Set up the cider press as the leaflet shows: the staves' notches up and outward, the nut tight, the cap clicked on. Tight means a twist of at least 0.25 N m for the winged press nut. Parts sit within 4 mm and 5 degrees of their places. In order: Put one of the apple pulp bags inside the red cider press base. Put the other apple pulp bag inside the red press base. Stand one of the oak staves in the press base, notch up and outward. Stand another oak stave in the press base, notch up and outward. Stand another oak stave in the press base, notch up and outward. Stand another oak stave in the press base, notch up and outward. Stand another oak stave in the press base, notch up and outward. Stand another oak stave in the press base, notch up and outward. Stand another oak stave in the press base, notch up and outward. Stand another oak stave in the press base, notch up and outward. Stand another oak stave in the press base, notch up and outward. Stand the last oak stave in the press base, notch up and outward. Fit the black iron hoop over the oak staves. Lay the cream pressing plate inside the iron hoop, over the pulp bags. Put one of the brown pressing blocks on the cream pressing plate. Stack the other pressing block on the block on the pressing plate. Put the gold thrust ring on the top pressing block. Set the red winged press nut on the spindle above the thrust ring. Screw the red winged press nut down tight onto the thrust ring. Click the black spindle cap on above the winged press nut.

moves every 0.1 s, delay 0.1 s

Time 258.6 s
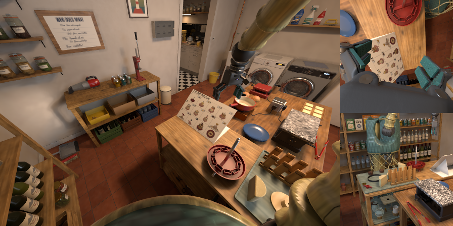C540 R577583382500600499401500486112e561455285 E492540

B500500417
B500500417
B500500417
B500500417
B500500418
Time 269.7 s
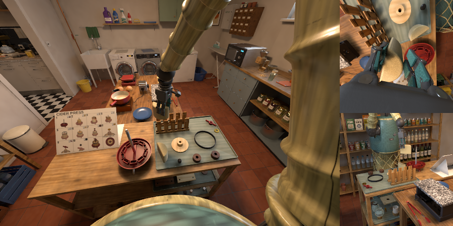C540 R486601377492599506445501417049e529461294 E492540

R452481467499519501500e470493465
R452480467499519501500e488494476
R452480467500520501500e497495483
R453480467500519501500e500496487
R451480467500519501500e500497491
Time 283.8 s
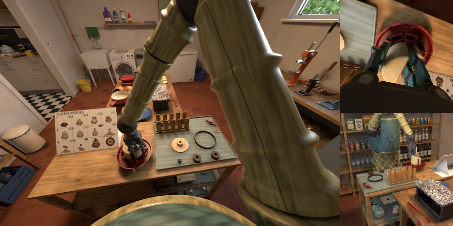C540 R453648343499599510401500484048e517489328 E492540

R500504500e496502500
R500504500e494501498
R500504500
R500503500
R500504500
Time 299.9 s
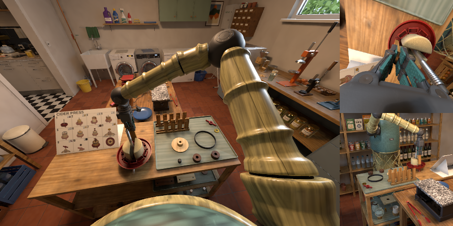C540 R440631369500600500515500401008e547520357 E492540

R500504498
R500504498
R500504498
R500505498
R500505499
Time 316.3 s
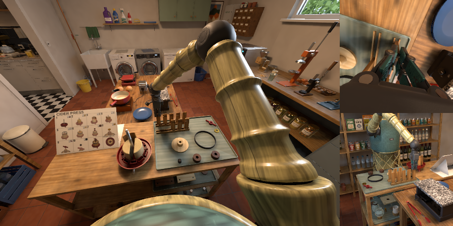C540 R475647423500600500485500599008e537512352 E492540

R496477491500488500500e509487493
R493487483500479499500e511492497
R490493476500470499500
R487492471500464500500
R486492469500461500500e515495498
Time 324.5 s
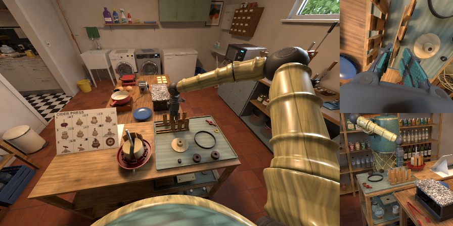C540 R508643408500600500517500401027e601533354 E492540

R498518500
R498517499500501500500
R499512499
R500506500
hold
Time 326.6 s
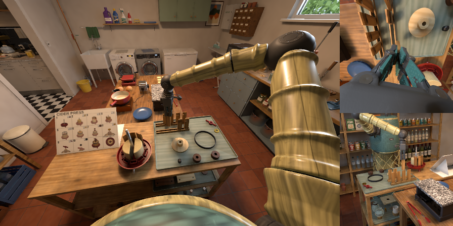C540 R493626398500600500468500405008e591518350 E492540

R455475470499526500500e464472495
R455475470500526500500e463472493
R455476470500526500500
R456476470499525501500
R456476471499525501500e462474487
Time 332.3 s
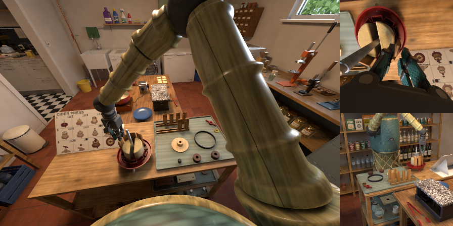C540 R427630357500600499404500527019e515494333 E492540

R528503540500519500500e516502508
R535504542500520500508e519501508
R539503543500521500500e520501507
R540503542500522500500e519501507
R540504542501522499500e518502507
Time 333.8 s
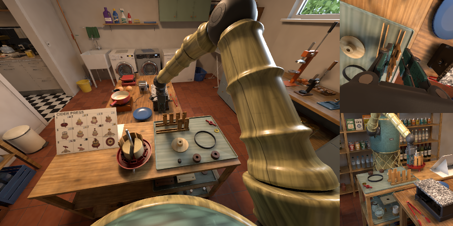C540 R487636424500600500487500599027e541503347 E492540

R504514506
R501511501
R500505500500500500500
R499502499
hold
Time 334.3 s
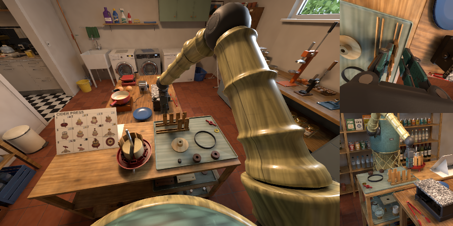C540 R489641425500600500490500600027e540506349 E492540

R499501499
R500501500
hold
hold
hold
R500505499500499500500
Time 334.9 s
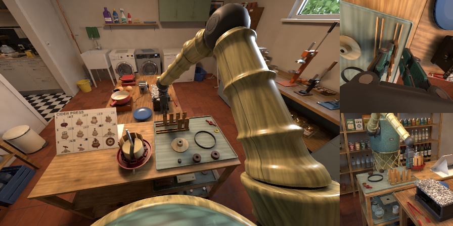C540 R489641425500600500490500599027e540506349 E492540

R501511499500497500500
R502516500500496500500e503510507
R501519501501497500500e503512508
R500517500e500510506
R500512499e499507504
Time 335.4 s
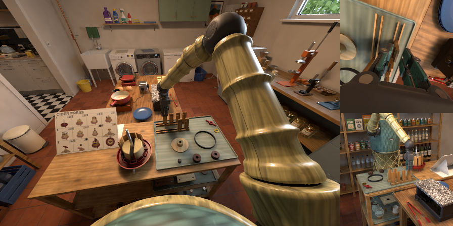C540 R489650425500600500485500599027e540511352 E492540

R500505500e499503502
R500501500e499501500
hold
R500500499500500500473
R500499500
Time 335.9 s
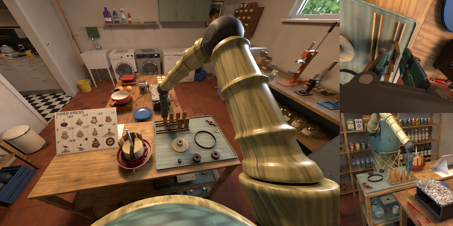C540 R489651425500600501485500599027e540512352 E492540

hold
hold
hold
hold
R500492500
R500484499
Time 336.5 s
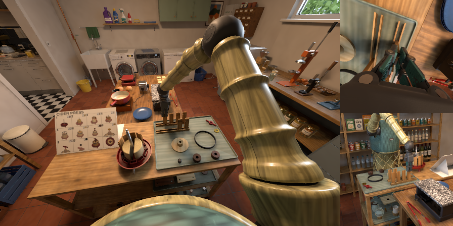C540 R489650425500600500485500599008e540511352 E492540

R499473498500498500500
R497467495500496500500
R493467485500488500500
R489473473499479500500
R485473465499473500500e515479487
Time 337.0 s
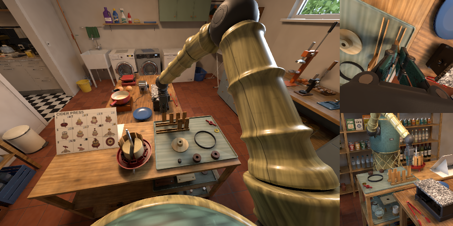C540 R486634419500600501467499594008e544500345 E492540

R483471463500470500500e517479486
R482470461500468500500e517480485
R482470460499468500500e516483486
R482470461499468500500e516484486
R482469461499468500500e516486487
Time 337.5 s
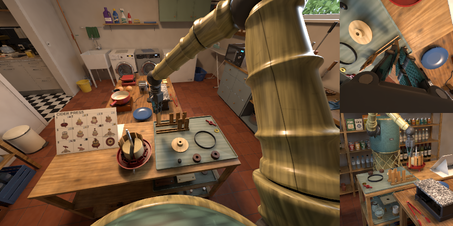C540 R477618398499600501420499560008e553489336 E492540

R482470460499468500500e516488489
R482470460499468500500e516490490
R482470461499468500500e514492491
R482470461499468500500e513493492
R482470460499468499500e512495494
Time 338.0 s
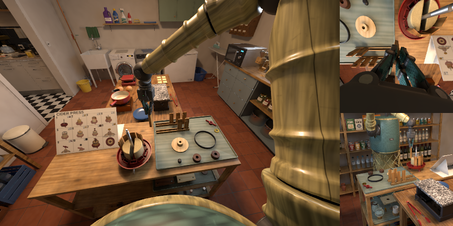C540 R467602376499600500400499503008e560482330 E492540

R482473461499469499500e510497496
R483488464499471500500e505501501
R485508469499475500500e498507508
R490535481499484500500e489514515
R496554493499494500500e483518520
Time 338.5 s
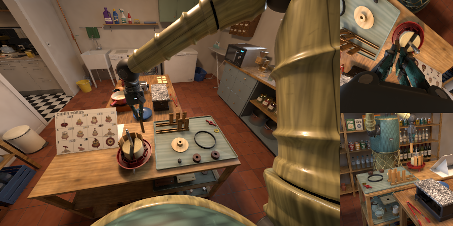C540 R459601359501600500410500456008e560484332 E492540

R498561499500498501500e480521521
R500558499e478520519
R500545499e482516514
R500531500
R501518500
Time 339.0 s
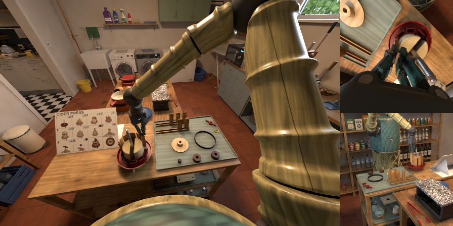C540 R459629358500600499411500454008e550494341 E492540

R500507500
R500502500
R500502500
hold
R500501500
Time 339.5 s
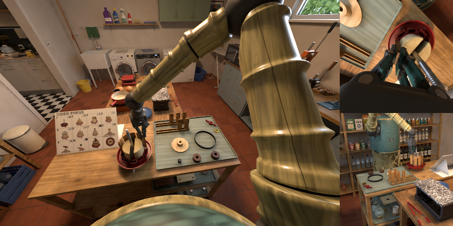C540 R459631358500600500411500454008e549495341 E492540

hold
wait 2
R499501499
R499503499
R499505499
R499505500
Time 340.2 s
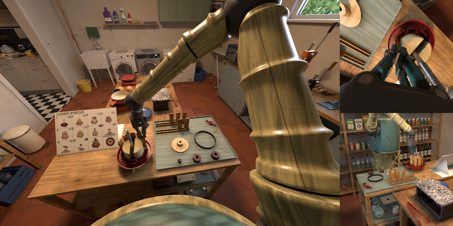C540 R459633358500600500411500455008e548495342 E492540

R499505500
R499505500
R499505499
R500506499
R500506500
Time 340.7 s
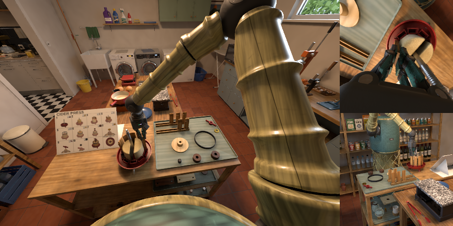C540 R459636358500600499411499455008e546496342 E492540

R500505500
R500505500
R500505500e500505504
R500505500e500505504
R500505500
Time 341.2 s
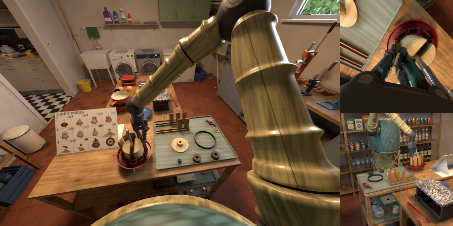C540 R459639358500600500411500455008e545498344 E492540

R500505499
R500504499500500500514
R500503500500500500511
hold
hold
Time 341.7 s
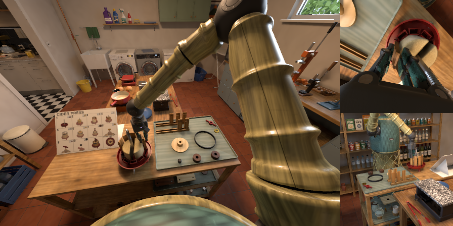C540 R459641358500600500411499455019e544499344 E492540

hold
hold
hold
R500493500
R500485500500499500500
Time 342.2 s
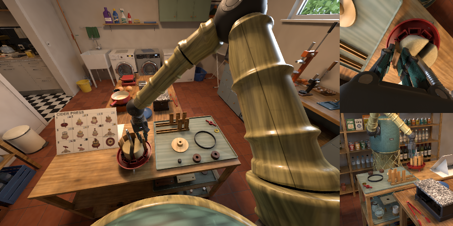C540 R459640358500600499411499455019e544498344 E492540

R502477501500495500500
R505475503500491499500e521496497
R516483513500487499500
R528496523500484500500
R537503531500480500500e545518512
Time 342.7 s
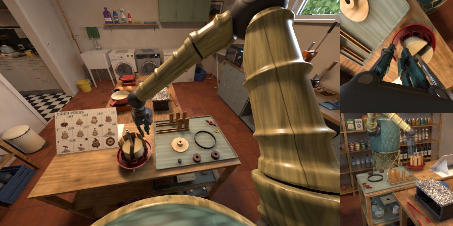C540 R466630364500600500421500438019e558498344 E492540

R543505535500478500508
R545505537500477500500
R544503536500477499500e546521506
R544503536501477499500e545522504
R544504536501477500500e542521501
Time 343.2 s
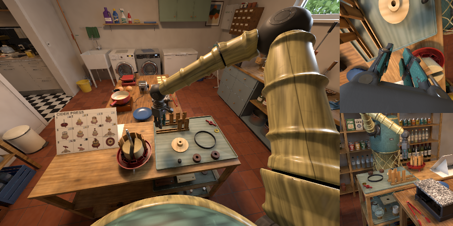C540 R490633383500600499455499411027e585510348 E492540

R544504536501477499500e539522500
R543504536501477499500
R543504536500477500500
R542504534500477500500
R536503529501481499500e524517497
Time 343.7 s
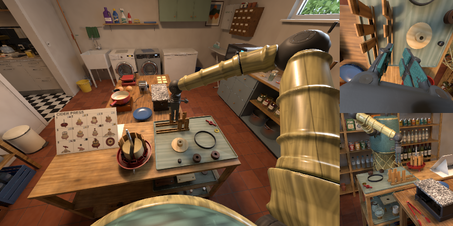C540 R514635403500600499498499400027e605522347 E492540

R528505523501485499500
R516510514501491499500
R506514506501496499500
R500511501
R499504500
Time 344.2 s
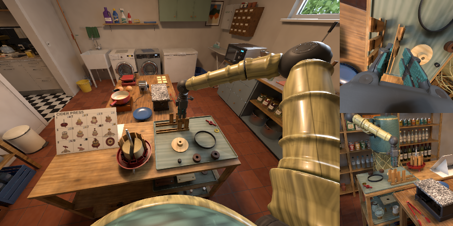C540 R522640410501600500514500401027e609527348 E492540

R500501499
R500501499
R499502500
hold
hold
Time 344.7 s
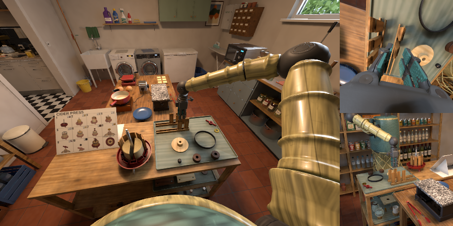C540 R522641410501600500514500401027e608528348 E492540

hold
R499505499
R498511499500499501500
R497517499e500511505
R498519499e498511506
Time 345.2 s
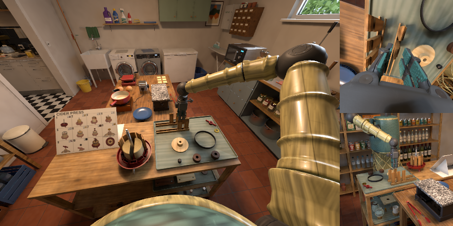C540 R522645410500600500514500401027e608530349 E492540

R498517499e497508505
R499511500e497506504
R500506500
hold
hold
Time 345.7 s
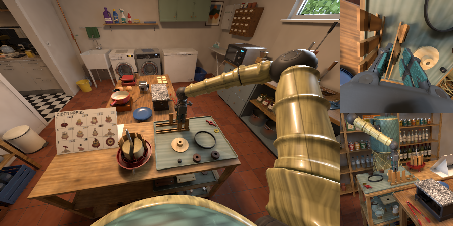C540 R521651410500600500514500401027e607533351 E492540

R499499499500500500473
hold
hold
hold
hold
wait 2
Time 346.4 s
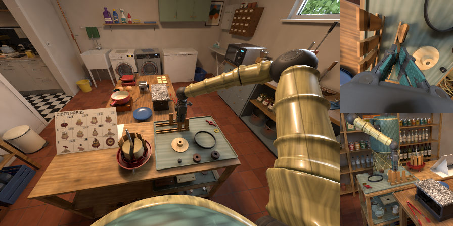C540 R521651410500600500514500401008e607533351 E492540

hold
R500493500
R500485500
R498475499500502500500
R496469495500505500500e503485492
R487472484500508500500e499484493
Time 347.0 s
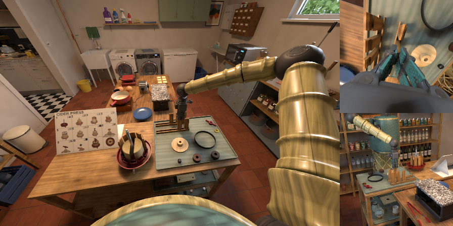C540 R520641409500600500511500401008e608528348 E492540

R477480471499511500500e492481495
R468481462499513500500e485476495
R463479457500514500500e481473494
R463478454500515500500e478472494
R463478453499515500500e476472494
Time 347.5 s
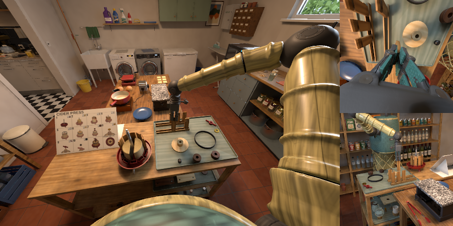C540 R504630389500600501486501401008e600514345 E492540

R463479454499515500500e473472493
R462479454499516500500e471472492
R462479454499516500500e469472491
R462479454499515501500e468472489
R462479453499515501500e467472487
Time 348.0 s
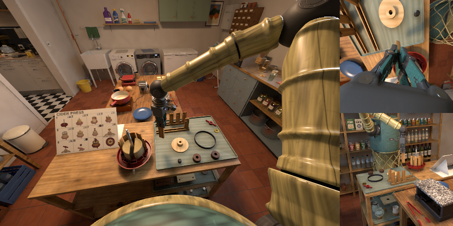C540 R484619363500600501457501410008e583498340 E492540

R462479454499515500500e465473486
R462479454499515500500e463473483
R461479455499515501500e463474481
R457478460499516501500e459476481
R452478469499517500500e455480483
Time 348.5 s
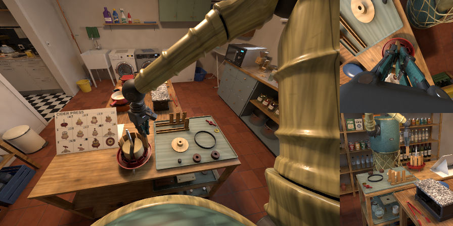C540 R463607339500600500433501426008e562482330 E492540

R445481485499518500500e452488488
R441485500499517501500e451496493
R442493512499516501500e451504499
R446503518500514501500e451510503
R461525515500510501500e456516508
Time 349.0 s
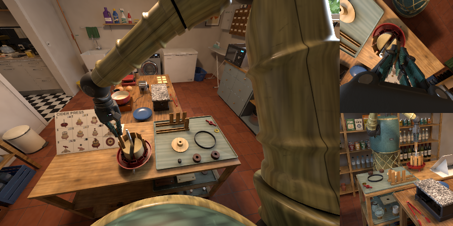C540 R433602339501600499414501450008e534481326 E492540

R476545509500506501500e463520511
R490554505501503501500e470521512
R497552502e476520511
R500541500
R500527500
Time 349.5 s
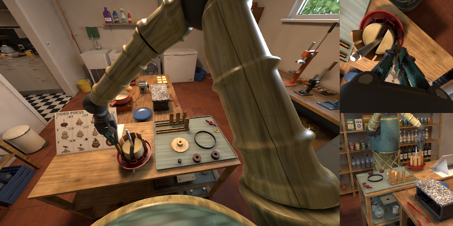C540 R427627341501600499411501455008e518492332 E492540

R500513500
R501505500
R501502501
R500502501
R499502500
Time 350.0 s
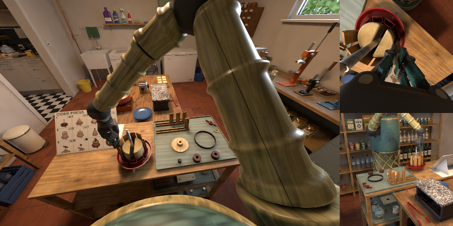C540 R427631342501600500411500455008e516493332 E492540

hold
hold
hold
R500501500
R500503501
R501504501
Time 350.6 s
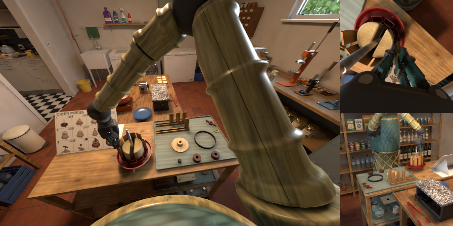C540 R427632342501600500411500455008e515494333 E492540

R501504501
R500505501
R500505500
R500505500
R500505500
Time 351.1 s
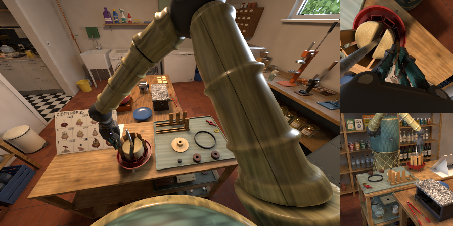C540 R427635342501600500411500455008e514495333 E492540

R500505500
R500506499
R500506499
R500505500
R500505500
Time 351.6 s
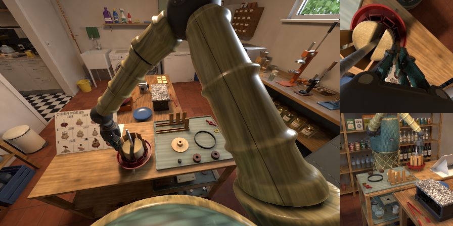C540 R427638342501600500411500455008e512496334 E492540

R500505500e501505505
R500505500e501505504
R500505500e499503502
R500503499500500500514e499501501
R500500500500500500511
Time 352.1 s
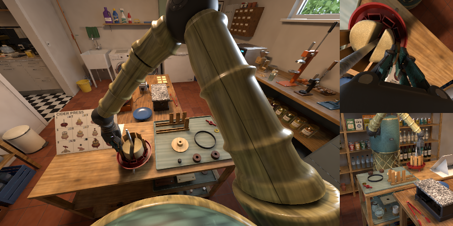C540 R427640342501600500411500455010e512498335 E492540

hold
hold
hold
hold
hold
hold
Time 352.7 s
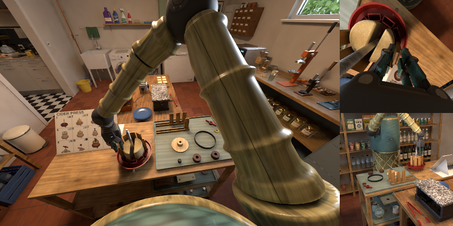C540 R427640342501600500411500455019e512498335 E492540

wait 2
R500492499
R500484500500499500500
R500477503500497500500
R499475509500494500500
R496484525500490500500e516509513
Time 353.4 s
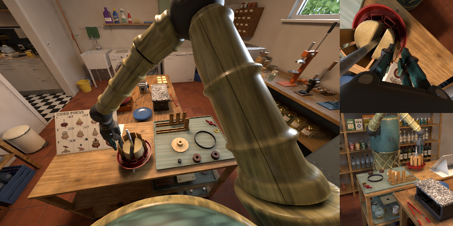C540 R427632343501600500412500452019e517495334 E492540

R496496542500487500500e515523523
R501503555500485500500e517529528
R510503559500483500508e522528527
R526503553500482500500e532522524
R541504547501482500500e542517520
